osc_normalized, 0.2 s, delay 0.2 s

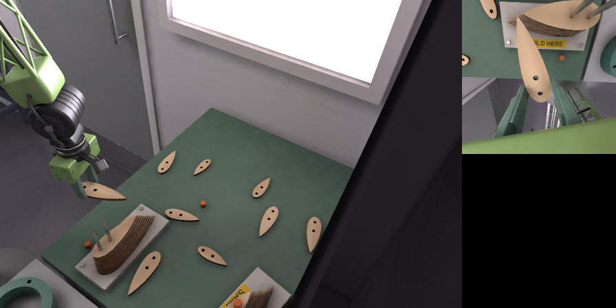R 556 -43 139, 0 0 -100, -37 -93 0, 41. Camera 816 -636 827, 11 71 -70, 99 -11 4

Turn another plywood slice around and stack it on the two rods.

[0.019, -0.139, 0.069, -0.015, 0.008, 0.382, 0.27]
